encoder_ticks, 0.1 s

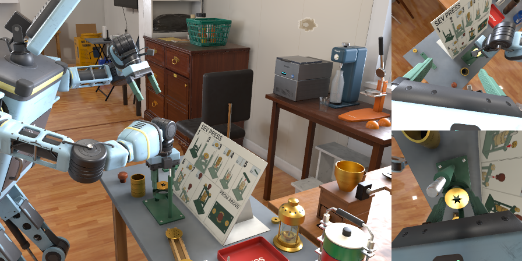R joints 94 9 -76 70 -111 94 -61, 557 -27 111, -1 -1 -100, 87 49 -1, 55. L joints 106 44 -51 121 -102 100 44, 486 170 387, 47 -23 -85, -44 -90 0, 110. Torso joints 437. Base. Camera 679 -1210 765, -1 94 -35, 100 2 2
3121,2145,1188,2843,780,3120,1353,55,3254,2545,1465,3425,892,3190,2550,110,437,0,0,2048

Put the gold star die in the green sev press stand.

3115,2144,1184,2838,776,3112,1351,51,3254,2545,1465,3425,892,3190,2550,110,437,0,0,2048
